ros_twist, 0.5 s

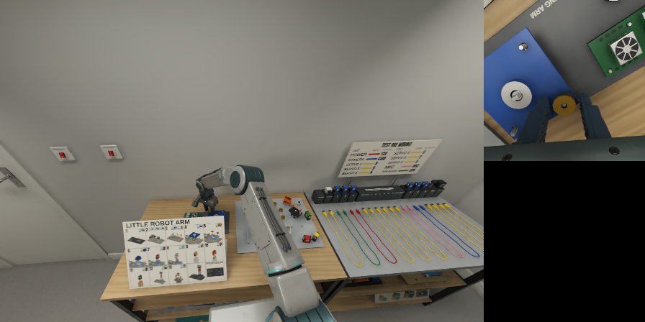R 647 252 71, 1 -1 -100, 56 83 0, 34. Base. Camera 11 139 858, 81 -10 -57, -12 -99 0

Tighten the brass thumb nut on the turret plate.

twist: {linear: {x: 0.000, y: 0.001, z: -0.003}, angular: {x: 0.00, y: 0.00, z: 0.02}}
gripper: {position: 0.034}
cmd_vel: {linear: {x: 0.000, y: 0.000}, angular: {z: 0.000}}
